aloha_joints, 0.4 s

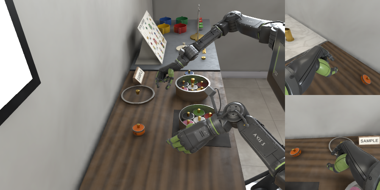R joints 88 64 -109 103 46 -24 101, 560 -237 101, 20 61 -77, 95 -31 0, 19, tips 15 23 124, 15 71 125, 7 44 74, -10 40 66, -22 39 60. L joints 42 65 -49 136 18 -78 134, 491 239 186, 61 -46 -64, -61 -79 -1, 13, tips 15 -27 124, 15 -66 125, 7 -44 74, -10 -40 66, -21 -39 60. Torso joints 463. Base. Camera 466 875 778, 15 -83 -54, -99 -13 -7
[0.726, 1.135, -0.863, 2.371, 0.308, -1.358, 2.335, 0.14, 0.015, -0.027, 0.124, 0.015, -0.066, 0.125, 0.007, -0.044, 0.074, -0.010, -0.040, 0.066, -0.021, -0.039, 0.060, 1.535, 1.117, -1.906, 1.800, 0.808, -0.410, 1.756, 0.20, 0.015, 0.023, 0.124, 0.015, 0.071, 0.125, 0.007, 0.044, 0.074, -0.010, 0.040, 0.066, -0.022, 0.039, 0.060, 0.463, 0.000, 0.000, 0.000]

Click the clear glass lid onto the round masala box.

[0.729, 1.135, -0.862, 2.372, 0.312, -1.361, 2.334, 0.14, 0.015, -0.027, 0.124, 0.015, -0.066, 0.125, 0.007, -0.044, 0.074, -0.010, -0.041, 0.066, -0.021, -0.039, 0.060, 1.563, 1.046, -1.954, 1.523, 0.922, -0.341, 1.754, 0.20, 0.015, 0.023, 0.124, 0.015, 0.071, 0.125, 0.006, 0.043, 0.073, -0.010, 0.040, 0.066, -0.022, 0.039, 0.060, 0.462, 0.000, 0.000, 0.000]
